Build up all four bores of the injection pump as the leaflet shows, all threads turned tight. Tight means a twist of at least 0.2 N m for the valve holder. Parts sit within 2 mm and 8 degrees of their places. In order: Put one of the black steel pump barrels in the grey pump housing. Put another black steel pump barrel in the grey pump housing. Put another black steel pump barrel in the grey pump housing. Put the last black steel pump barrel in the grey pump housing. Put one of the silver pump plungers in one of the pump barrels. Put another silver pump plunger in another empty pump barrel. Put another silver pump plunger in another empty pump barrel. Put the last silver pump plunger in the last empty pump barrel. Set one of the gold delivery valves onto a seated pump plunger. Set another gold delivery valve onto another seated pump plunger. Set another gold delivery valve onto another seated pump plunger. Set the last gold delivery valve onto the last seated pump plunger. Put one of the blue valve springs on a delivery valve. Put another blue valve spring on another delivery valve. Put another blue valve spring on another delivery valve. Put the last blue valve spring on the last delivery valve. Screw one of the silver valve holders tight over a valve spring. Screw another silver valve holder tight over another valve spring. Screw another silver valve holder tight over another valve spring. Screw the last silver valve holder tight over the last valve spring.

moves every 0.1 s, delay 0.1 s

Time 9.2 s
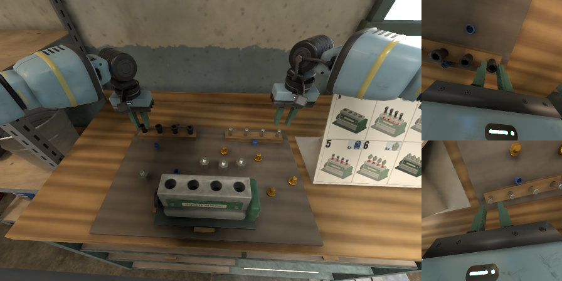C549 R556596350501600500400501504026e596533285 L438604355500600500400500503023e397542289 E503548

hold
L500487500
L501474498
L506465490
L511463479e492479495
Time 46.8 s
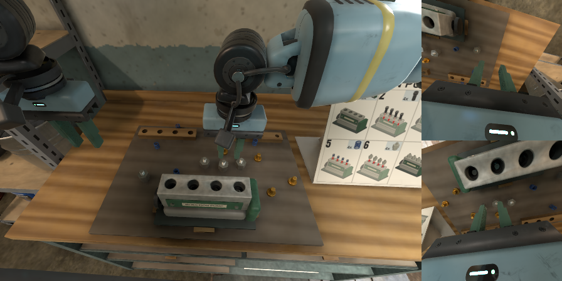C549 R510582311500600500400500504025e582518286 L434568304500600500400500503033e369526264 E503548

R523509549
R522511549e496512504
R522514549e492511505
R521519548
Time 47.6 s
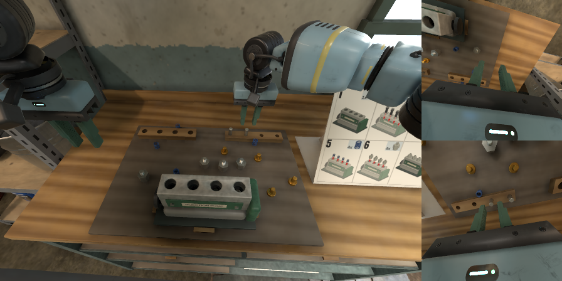C549 R529595350501600499400501504025e577532291 L434568303499600500400499503033e369526263 E503548

R500505502
R499501500501500500500
hold
R500501500
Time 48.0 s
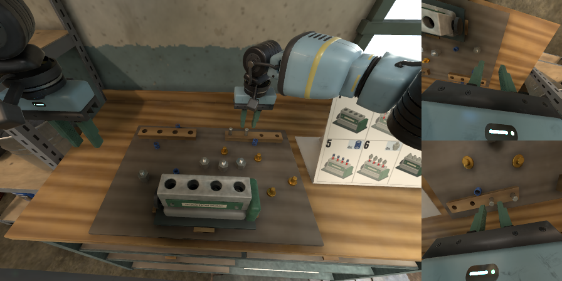C549 R529599352501600500400501504025e576534291 L434568303500600500400500503033e369526263 E503548

R500506500
R500512500
R499513500
R499510500
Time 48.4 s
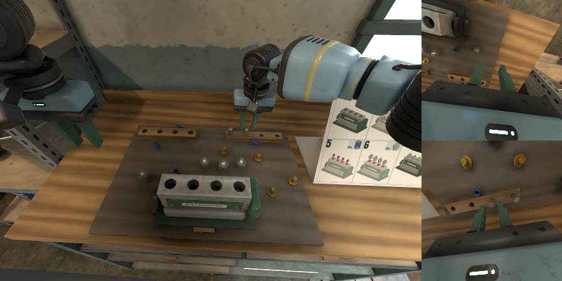C549 R529603352501600500400501504025e575536291 L434568303500600500400500503033e369526263 E503548

hold
hold
R500500500500500500474
hold
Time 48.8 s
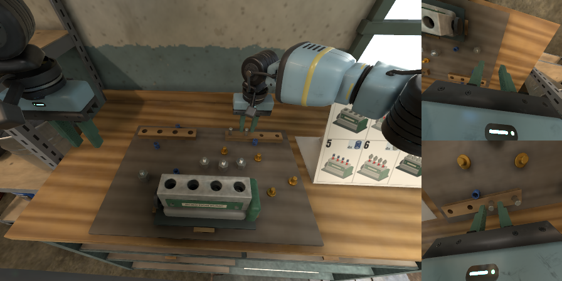C549 R529604352501600500400501504025e575537292 L434568303500600500400500503033e369526263 E503548

hold
hold
hold
hold
R500488500
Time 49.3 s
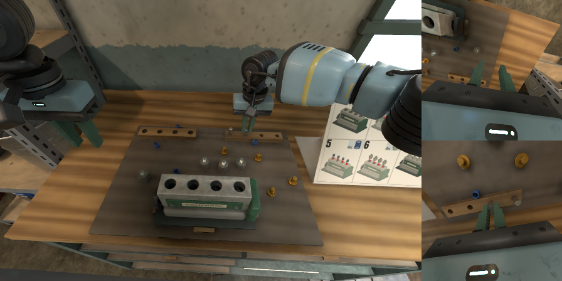C549 R529604352501600500400501504010e575537292 L434568303500600500400500502033e369526263 E503548

R500474498
R495463492
R489460483
R482464473
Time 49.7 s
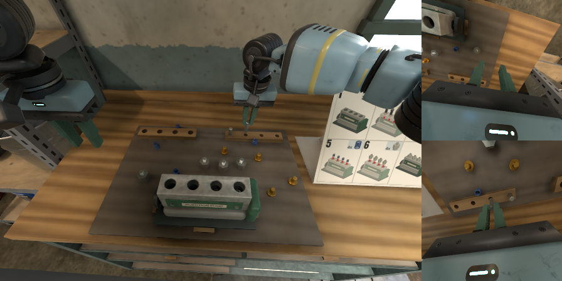C549 R528593349501600500400501504010e577532291 L434568303500600500400500502033e369526263 E503548

R477472466e505476494 Le500500500
R475478462
R474481460
R473484459
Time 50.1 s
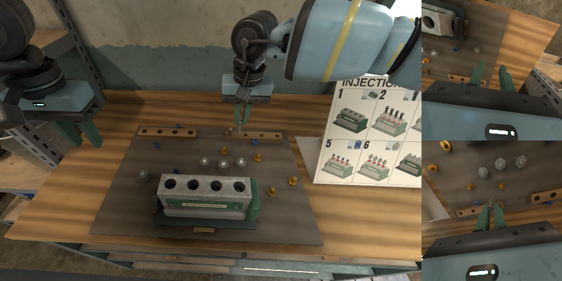C549 R518581335501600501400501504010e579522288 L434568304500600500400500502033e369526264 E503548

R473486459
R472487459
R472489458e488486498
R472490458e486484497
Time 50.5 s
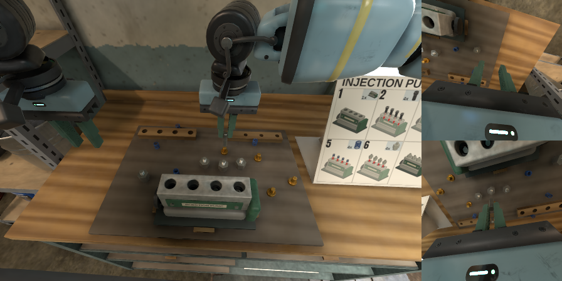C549 R506575316501600501400501504010e577516287 L434568303500600500400500502033e369526263 E503548

R472492459
R472494459
R474496461
R480502470
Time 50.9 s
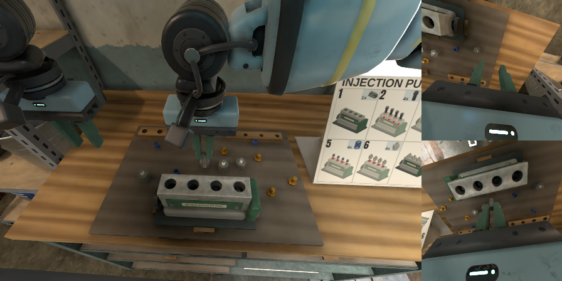C549 R493572298500600501400500504010e570511286 L434568304500600500400500502033e369526264 E503548

R487506480
R494505491
hold
R500500500
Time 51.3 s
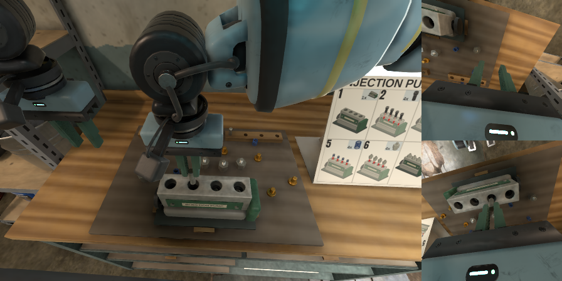C549 R489573291500600501400500504010e565510286 L434568304500600500400500503033e369526264 E503548

R500500500
R500501500
R500505500
R500509500
R500513500
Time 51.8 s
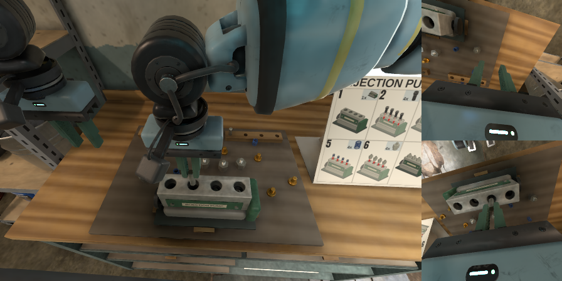C549 R489575291500600501400500504010e565510286 L434568304500600500400500503033e369526264 E503548

R500516500e498505502
R500517500e498505502
R500515500e498505502
R500513500
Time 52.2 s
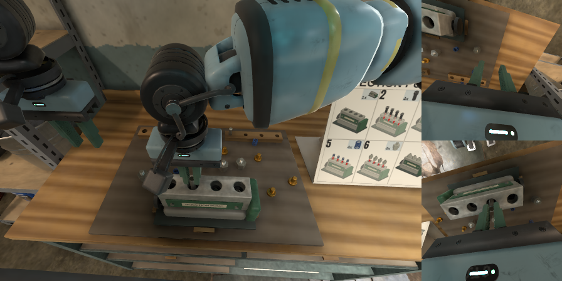C549 R488582291500600501400500504010e564513288 L434568303500600500400500502033e369526263 E503548

R500510500
R500505500
hold
hold
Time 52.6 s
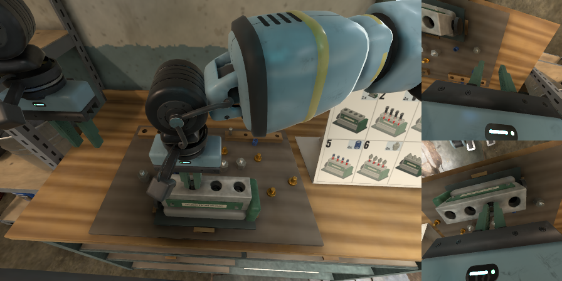C549 R488585291500600501400500504010e564515288 L434568304500600500400500502033e369526263 E503548

R500500500500500500512
hold
hold
hold
hold
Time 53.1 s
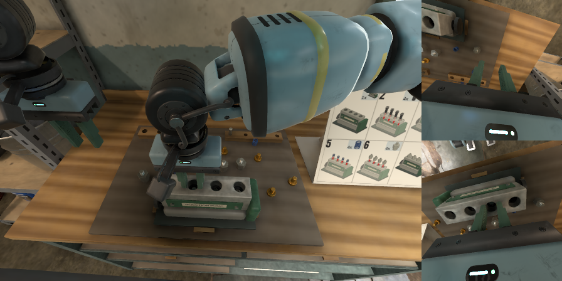C549 R488585291500600501400500504022e564515288 L434568304500600500400500502033e369526263 E503548

hold
R505493511500500500503
R510488524
R516490537
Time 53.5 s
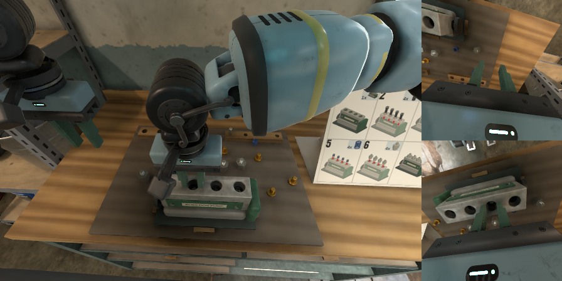C549 R489584293500600501400500504025e565515288 L434568304500600500400500502033e369526264 E503548

R520497546
R522502550e510509502
R522505550e507509502
R522507550e505513503
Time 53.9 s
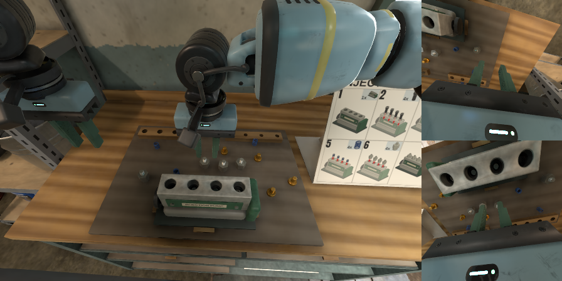C549 R498582314500600500400500504025e571518289 L434568303500600500400500503033e369526263 E503548

R522510550e500514504
R522512550
R521515549
R520519547
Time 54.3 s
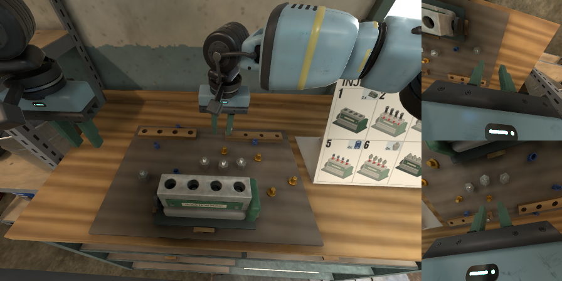C549 R507586333501600500400501504025e570523290 L434568303499600500400499502033e369526263 E503548

R518523543
R513525531
R507524518
R502515507
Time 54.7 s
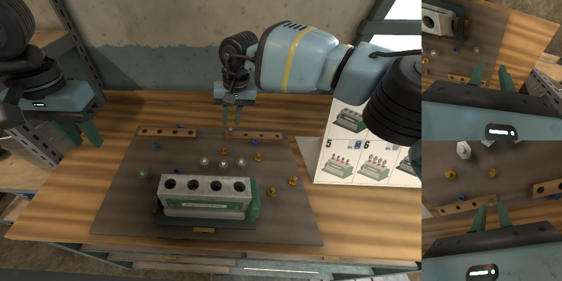C549 R515595350501600499400501504025e564533292 L434568303499600500400499502033e369526263 E503548

hold
R499500500
hold
R500501500
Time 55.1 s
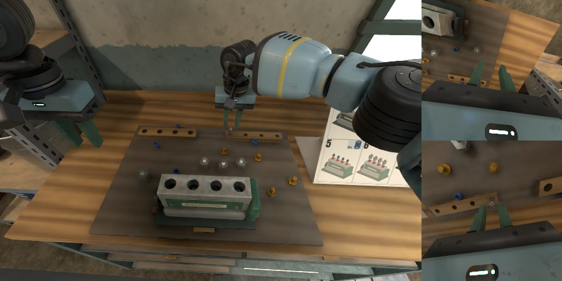C549 R516599352501600500400501504025e563535293 L434568303500600500400500503033e369526264 E503548

R500506500
R500512500
R499513500
R500510500
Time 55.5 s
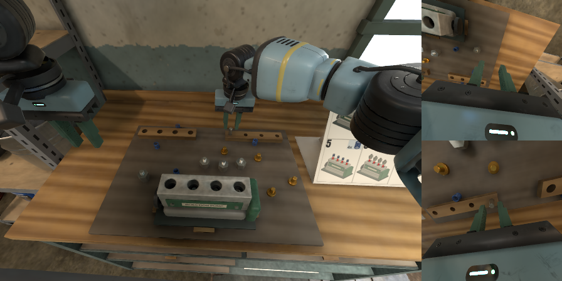C549 R516602352501600500400501504025e563537293 L434568303500600500400500503033e369526264 E503548

R500505500
hold
hold
R500500500501500500474
hold
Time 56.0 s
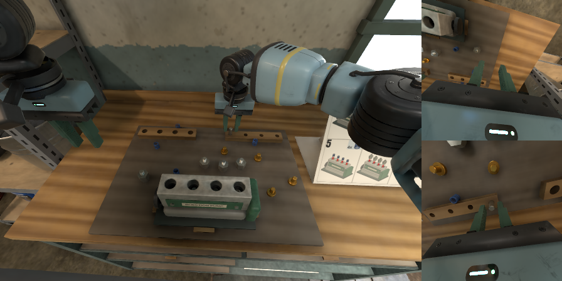C549 R516604352501600500400501504025e563538293 L434568303500600500400500502033e369526263 E503548

hold
hold
hold
hold
R500487500
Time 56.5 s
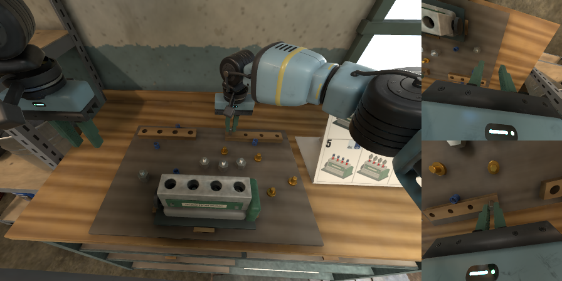C549 R516604352501600501400501504010e564538293 L434568303500600500400500502033e369526263 E503548

R499474498
R494464492
R489461483e504474497
R483464473e505473496
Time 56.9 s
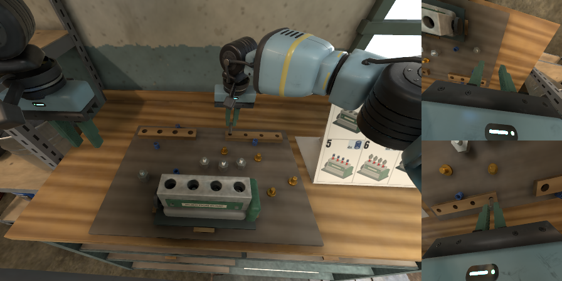C549 R515595351501600501400501504010e565533292 L434568303500600500400500502033e369526263 E503548

R478472466499500500500e505477496
R476477462e502481496
R475482460e499482496
R474484460
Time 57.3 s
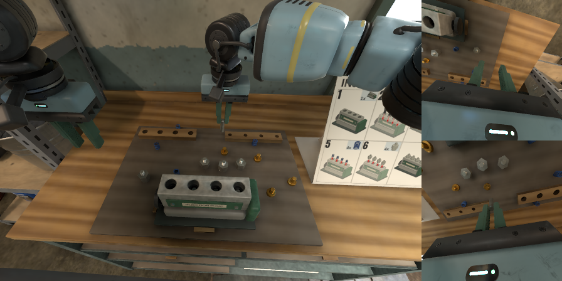C549 R506582337501600501400501504010e567523291 L434568304499600500400499503033e369526264 E503548

R473485459
R473488458
R473489458
R473491458
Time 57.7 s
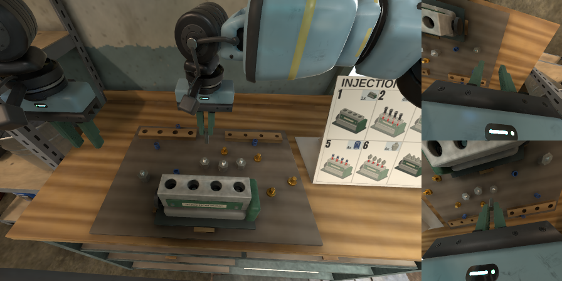C549 R494576320501600501400501504010e564516289 L434568304500600500400500502033e369526264 E503548

R473492458
R473494459e480488495
R474497461
R480502470
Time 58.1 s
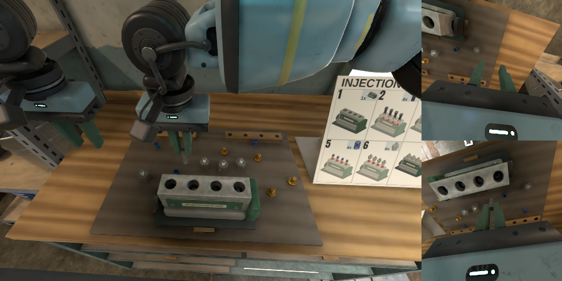C549 R481572299501600502400501504010e555510286 L434568304500600500400500503033e369526264 E503548

R488505481
R494505491
hold
R500500500
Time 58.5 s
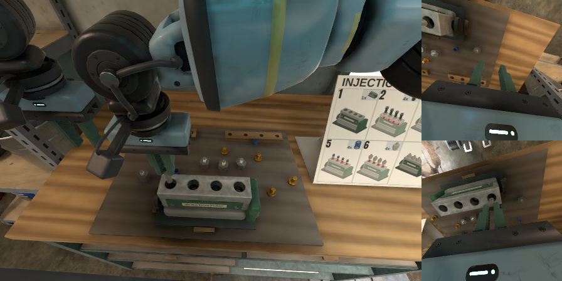C549 R476573292500600501400500504010e552510286 L434568304500600500400500502033e369526264 E503548

hold
R500501500
R500505500
R501509500
R501513500
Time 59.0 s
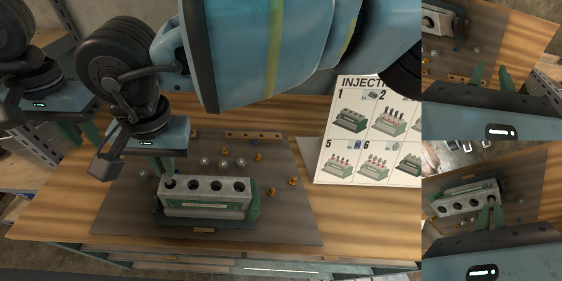C549 R476575292500600501400500504010e552511286 L434568304500600500400500503033e369526264 E503548

R500515500
R500516500
R500516500
R500514500
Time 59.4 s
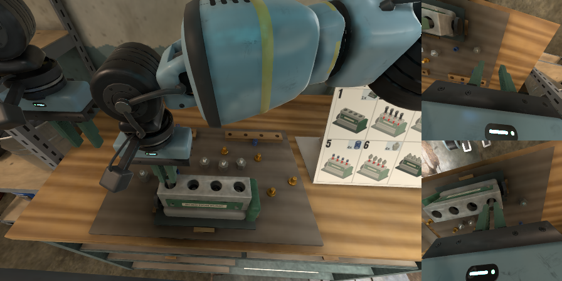C549 R476582292500600501400500504010e552515288 L434568304500600500400500503033e369526264 E503548

R500510500
R500505500
hold
hold
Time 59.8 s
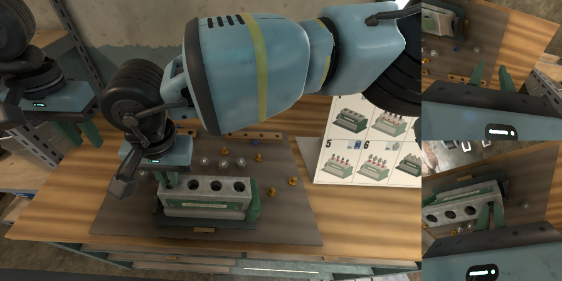C549 R476585292500600501400500504010e552516288 L434568304500600500400500502033e369526264 E503548

R500500500500500500512
hold
hold
hold
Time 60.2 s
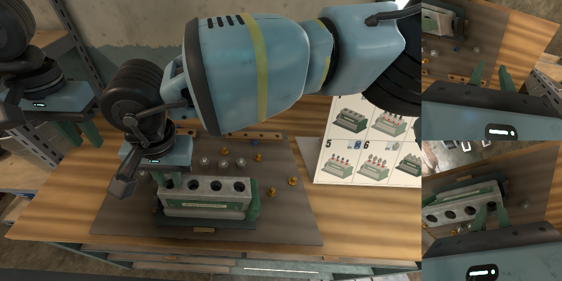C549 R476585292500600501400500504022e552516288 L434568304500600500400500502033e369526264 E503548

hold
hold
R509490501500500500503
R521481503e521487497
R535481505e535486496
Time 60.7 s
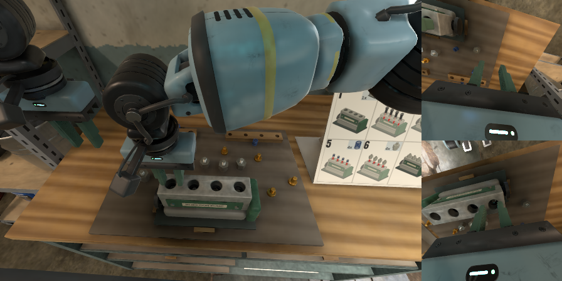C549 R479582292500600501400500504025e553515288 L434568304500600500400500503033e369526263 E503548

R546485505e545490495
R552490506e550496494
R553493507e551498491
R553499506e550502489
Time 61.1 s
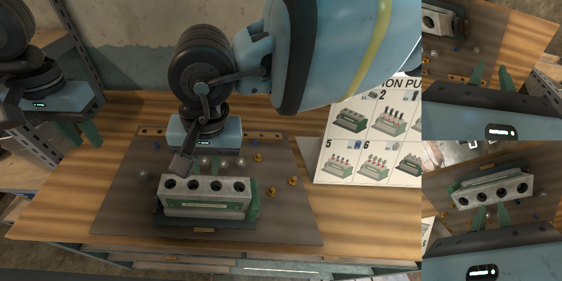C549 R499576295500600502400500504025e572511286 L434568304500600500400500503033e369526263 E503548

R553503506e548506487
R552509506e546508485
R550515506e542511484
R547523506
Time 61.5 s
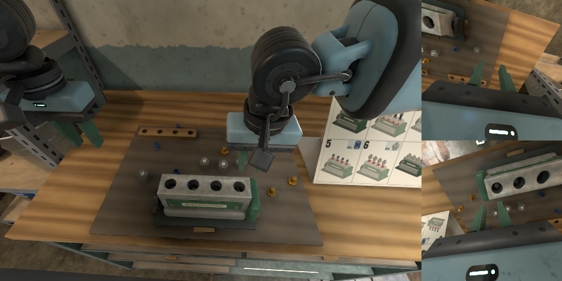C549 R522579298500600501400500504025e593513281 L434568304500600500400500503033e369526264 E503548

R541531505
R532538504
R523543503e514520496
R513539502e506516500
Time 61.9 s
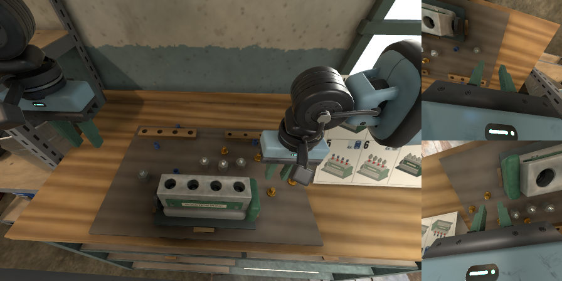C549 R538593300500600501400500504025e608522275 L434568304500600500400500503033e369526264 E503548

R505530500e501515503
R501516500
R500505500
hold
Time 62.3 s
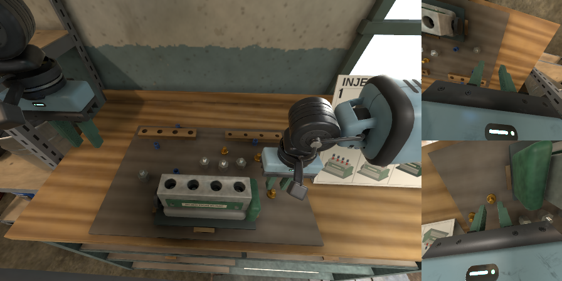C549 R541604300501600501400501504025e610528275 L434568303500600500400500502033e369526263 E503548

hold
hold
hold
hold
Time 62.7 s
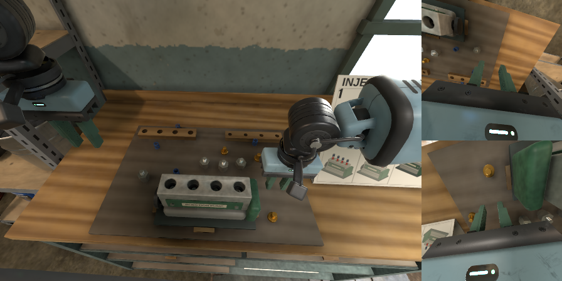C549 R541604300501600501400501504025e610528275 L434568303500600500400500502033e369526263 E503548

hold
R498500490
R496500479
R494500470
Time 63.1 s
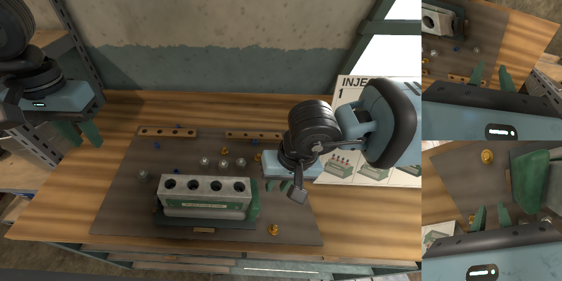C549 R540604297501600501400501504025e610528275 L434568303500600500400500503033e369526263 E503548

R494499465
R495500469
R496500477e496496501
R497500487499500500500
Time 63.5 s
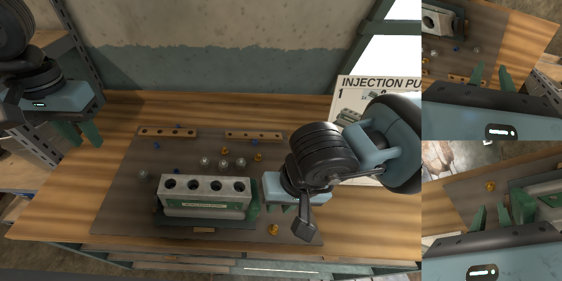C549 R538604284501600502400501504025e611527275 L434568304500600500400500503033e369526264 E503548

hold
hold
hold
R499500494
R498500488
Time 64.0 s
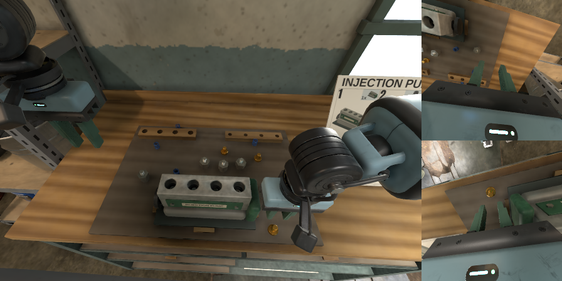C549 R537604282501600501400501504025e610527275 L434568304500600500400500503033e369526264 E503548

R497500486
R497500488
hold
R500500498
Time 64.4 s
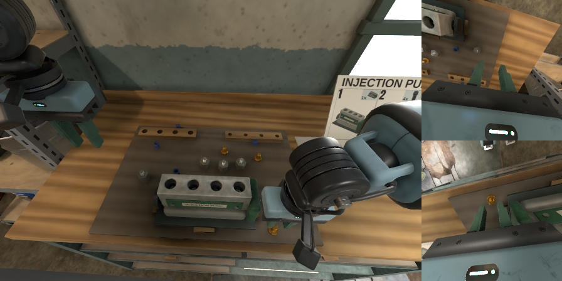C549 R536604277501600501400501504025e609527276 L434568304500600500400500502033e369526264 E503548

hold
hold
R500506500
R500512500
R500513500
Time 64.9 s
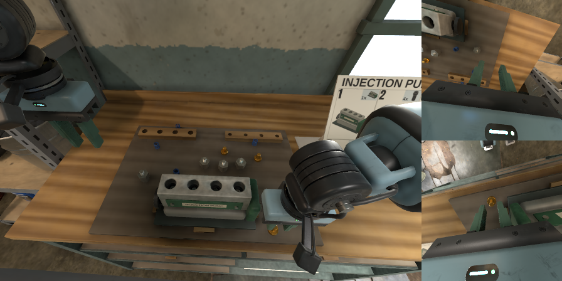C549 R536605276501600501400501504025e609527276 L434568304500600500400500502033e369526264 E503548

R500510500
hold
hold
hold
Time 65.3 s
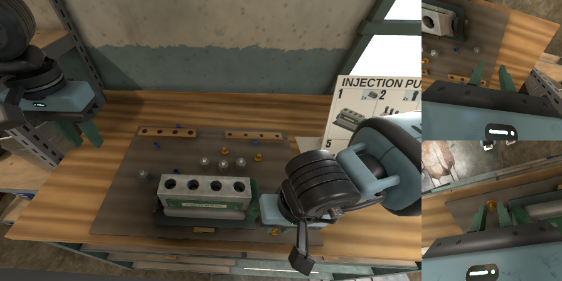C549 R536609276501600501400501504025e609530277 L434568304500600500400500502033e369526264 E503548

R500500500500500500474
hold
hold
hold
